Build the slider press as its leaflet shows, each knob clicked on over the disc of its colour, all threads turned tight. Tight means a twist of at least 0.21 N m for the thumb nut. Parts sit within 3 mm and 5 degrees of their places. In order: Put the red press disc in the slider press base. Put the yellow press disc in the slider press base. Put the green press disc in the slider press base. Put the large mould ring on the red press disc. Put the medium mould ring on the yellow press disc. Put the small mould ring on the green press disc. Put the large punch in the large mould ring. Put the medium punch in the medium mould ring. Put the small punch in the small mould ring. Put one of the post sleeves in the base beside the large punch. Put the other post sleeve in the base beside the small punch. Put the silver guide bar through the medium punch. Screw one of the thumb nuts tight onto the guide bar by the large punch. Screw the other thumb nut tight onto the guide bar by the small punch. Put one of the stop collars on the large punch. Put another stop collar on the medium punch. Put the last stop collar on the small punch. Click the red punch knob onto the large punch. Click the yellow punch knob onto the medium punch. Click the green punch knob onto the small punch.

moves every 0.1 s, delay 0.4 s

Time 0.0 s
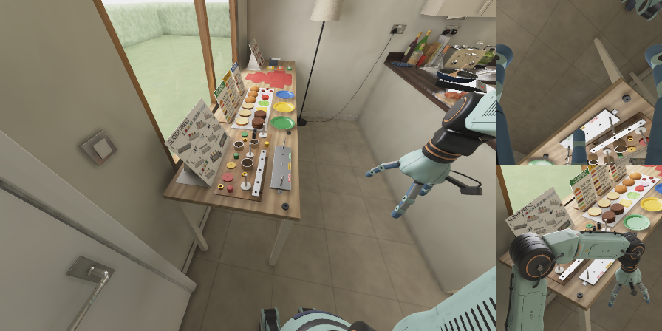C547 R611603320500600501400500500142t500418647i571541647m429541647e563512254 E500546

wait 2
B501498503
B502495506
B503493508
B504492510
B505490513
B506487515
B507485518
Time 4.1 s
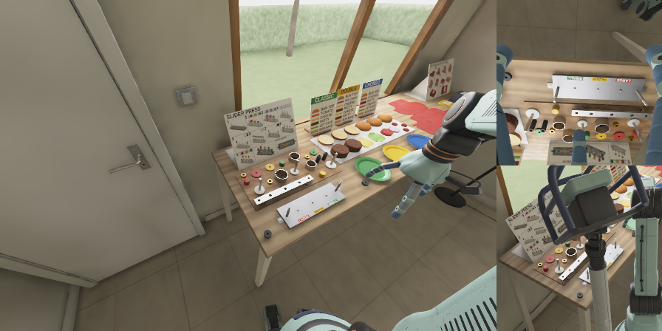C547 R611603320500600501400500500142t500418647i571541647m429541647e561512253 E500546

B517467542
B516468540
B515469538
B515470537
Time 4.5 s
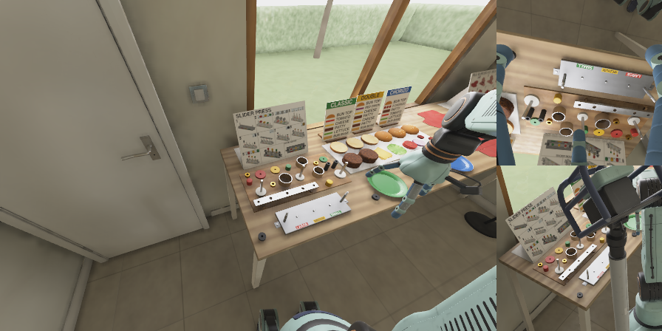C547 R611603320500600501400500500142t500418647i571541647m429541647e561512254 E500546

B514472535
B513473533
B512475531
B512476530
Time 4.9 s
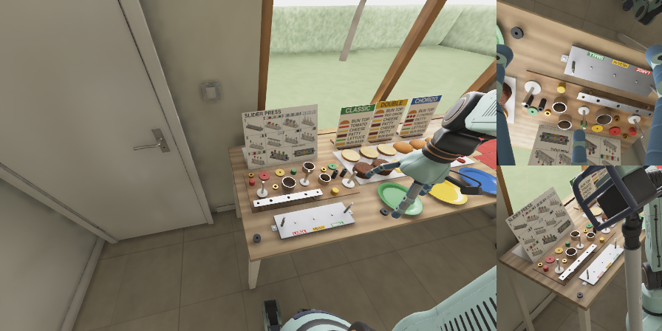C547 R611603320500600501400500500142t500418647i571541647m429541647e561512254 E500546

B511478527
B510480524
B509482522
B508484521
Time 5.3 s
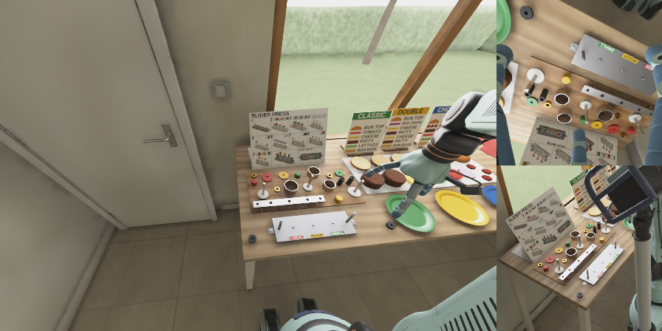C547 R611603320500600501400500500142t500418647i571541647m429541647e563512254 E500546

B506486518
B505488515
B505490513
B504492510
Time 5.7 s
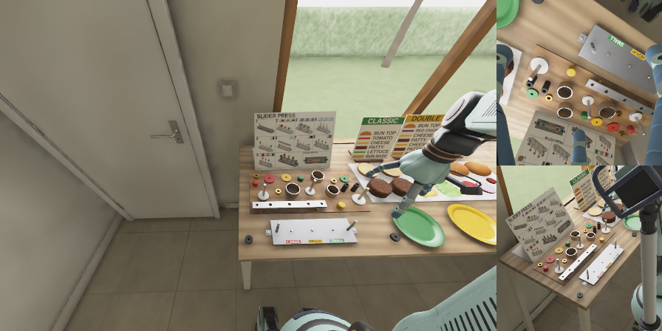C547 R611603320500600501400500500142t500418647i571541647m429541647e562512254 E500546

B503493508
B502495505
hold
hold
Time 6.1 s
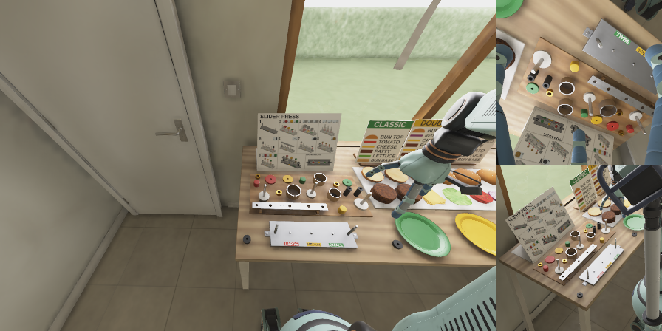C547 R611603320500600501400500500142t500418647i571541647m429541647e562512254 E500546

hold
hold
hold
E497501
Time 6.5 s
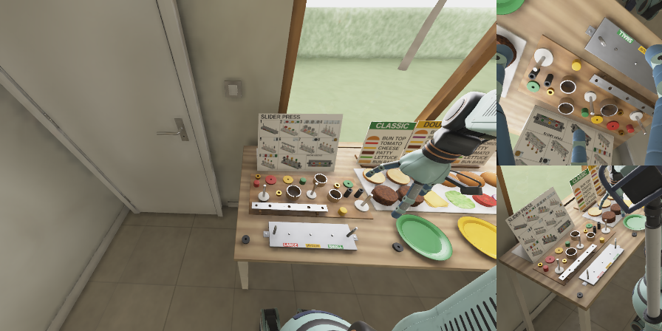C547 R611603320500600501400500500142t500418647i571541647m429541647e562512254 E500546

E479506
E449514
E419523
E403528
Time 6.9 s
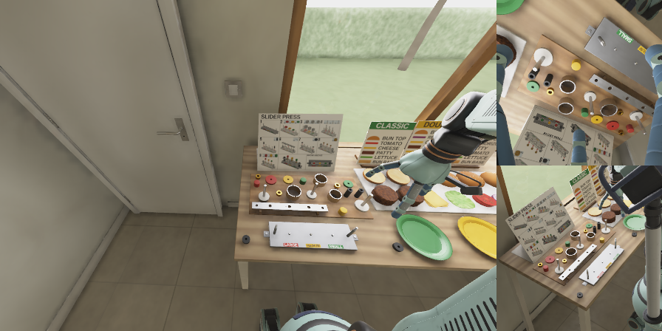C547 R611603320500600501400500500142t500418647i571541647m429541647e563512254 E500546

E407526
E433519
hold
hold
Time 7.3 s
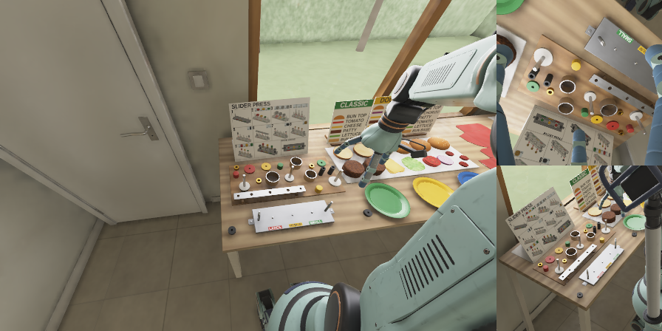C550 R593602339500600501402500483142t500418647i571541647m429541647e557511265 E490549

hold
hold
hold
hold
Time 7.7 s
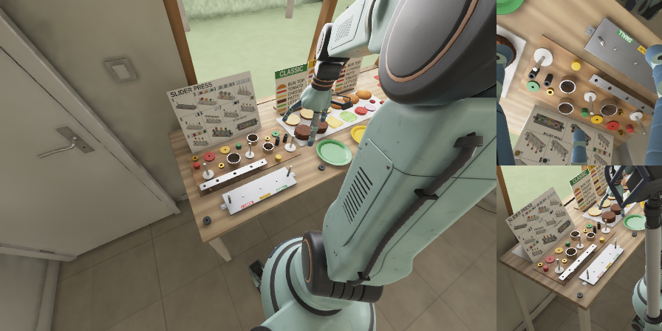C555 R552600364500600501413500451142t500418647i571541647m429541647e542509283 E470555

R499501500t500501500i499500500m501500500
R493503501t500512500i490494500m510494500
R485507502500501500500
R473513504500502500500t500510499i491495499m509495499
R462519505500503500500t500507499i491495499m509495499
R454522506500504500500t500506500i490495500m510495500
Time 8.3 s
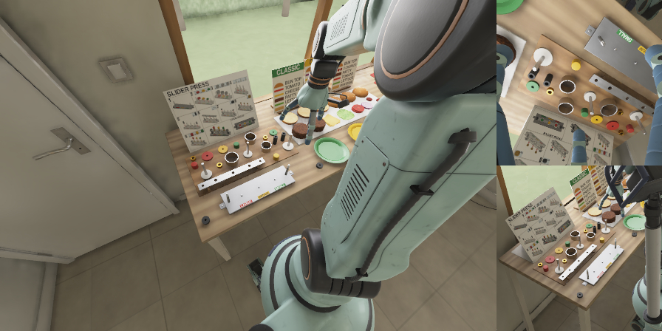C555 R550600365500600501413500450142t500419647i570540647m430540647e541509284 E470555

R452522506500504500500t500505500i490494500m510494500
R452523506500504501500t500506500i489494500m511494500
R452523507500504501500t500507500i490494500m510494500
R451523507500504501500t500508500i490494500m510494500
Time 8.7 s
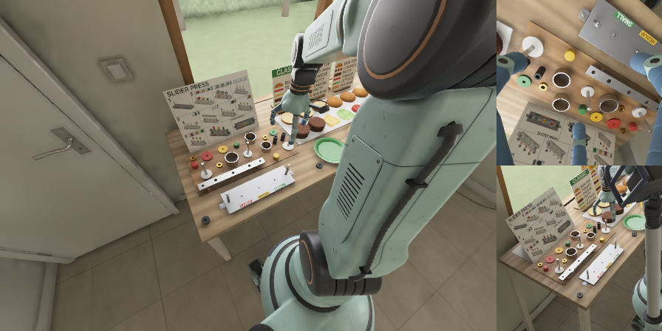C555 R537607367500600500412500453114t500434646i556532646m444532646e540510287 E470555

R452523506501503501500t500509500i496497500m504497500
R451523506501503501500t500509500i496497500m504497500
R452523506500504500500t500509500i497498500m503498500
R452524507500504500500t500499500i499500500m501500500
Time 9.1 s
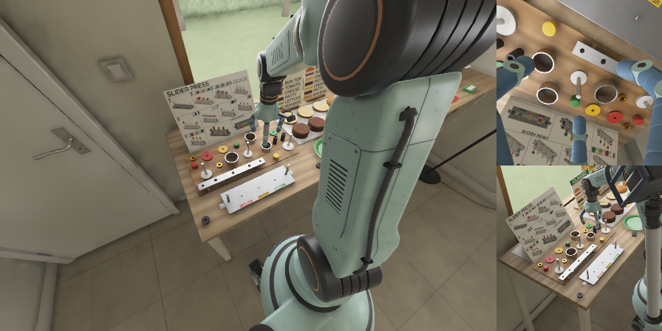C555 R518616369500600500409500458093t500440646i545526647m455526647e534513295 E470555

R451524507501504501500t500512498i483490496m517490496
R452523506501504501500t500505500i499499500m501499500
R453523506500504501500
R452523507500504501500
